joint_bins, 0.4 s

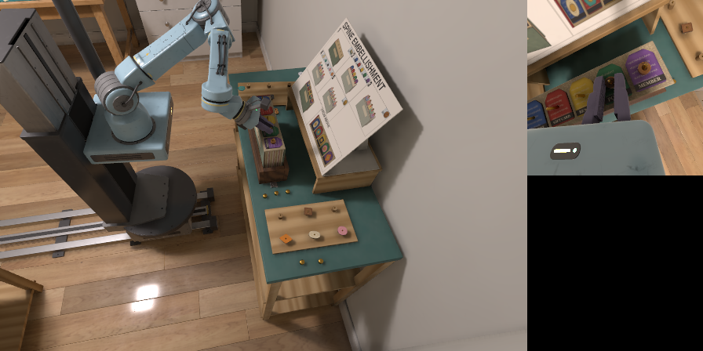R joints -29 65 -93 125 -31 -94 -68, 560 -202 979, 79 -14 -60, -17 -99 0, 14. Torso joints 457. Base. Camera 459 -832 1670, 8 55 -83, 99 -9 4

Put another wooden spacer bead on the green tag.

128 128 128 128 128 128 128 103 128 128 128 128
